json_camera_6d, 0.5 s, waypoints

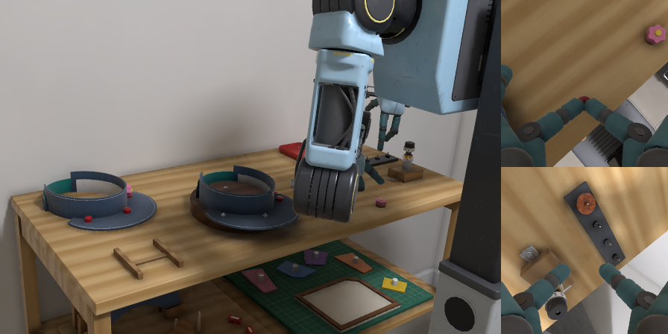R 355 -100 1611, -19 75 64, -4 -66 75, 112, tips 19 -89 118, 19 88 118, -19 23 131, -19 -23 131. L 207 45 1336, 3 58 81, 99 7 -9, 112, tips 18 88 118, 19 -71 126, -19 -8 127, -19 8 127. Base. Camera 1365, 5 -94 -34
{"right": {"position": [0.355, -0.100, 1.611], "rotation": [-0.982, -0.118, -0.149, -0.036, -0.656, 0.754], "gripper": 0.112, "thumb": [0.019, -0.089, 0.118], "index": [0.019, 0.088, 0.118], "middle": [-0.019, 0.023, 0.131], "ring": [-0.019, -0.023, 0.131]}, "left": {"position": [0.207, 0.045, 1.336], "rotation": [0.108, -0.810, 0.576, 0.994, 0.069, -0.090], "gripper": 0.112, "thumb": [0.018, 0.088, 0.118], "index": [0.019, -0.071, 0.126], "middle": [-0.019, -0.008, 0.127], "ring": [-0.019, 0.008, 0.127]}, "base": [0.000, 0.000, 0.000]}

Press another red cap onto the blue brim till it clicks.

{"right": {"position": [0.355, -0.100, 1.611], "rotation": [-0.982, -0.117, -0.149, -0.036, -0.656, 0.754], "gripper": 0.112, "thumb": [0.019, -0.089, 0.118], "index": [0.019, 0.088, 0.118], "middle": [-0.019, 0.023, 0.131], "ring": [-0.019, -0.022, 0.131]}, "left": {"position": [0.068, 0.036, 1.254], "rotation": [-0.348, -0.822, 0.451, 0.877, -0.115, 0.467], "gripper": 0.112, "thumb": [0.018, 0.088, 0.118], "index": [0.019, -0.070, 0.126], "middle": [-0.019, 0.006, 0.119], "ring": [-0.019, -0.007, 0.119]}, "base": [0.000, 0.000, 0.001]}
